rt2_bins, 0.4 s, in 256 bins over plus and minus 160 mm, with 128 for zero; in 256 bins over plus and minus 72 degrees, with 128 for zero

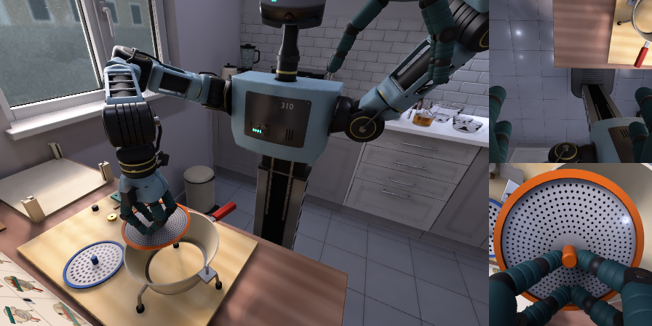R 513 -115 1059, 0 -1 -100, -27 96 -1, 8, tips 19 -13 130, 19 12 130, -19 6 128, -19 -6 128. L 344 226 1382, 0 0 -100, 0 -100 0, 112, tips 19 66 131, 19 -66 131, -19 -66 131, -19 66 131. Base. Camera 751 203 1422, -78 -36 -51, -44 90 4

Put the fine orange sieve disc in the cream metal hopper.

0 127 138 111 128 128 129 255 128 128 128 128 128 128 128 128 128 128 128 128 128 129 128 128 128 128 0 128 128 128 128 128 128 128 128 128 128 128 128 128 128 128
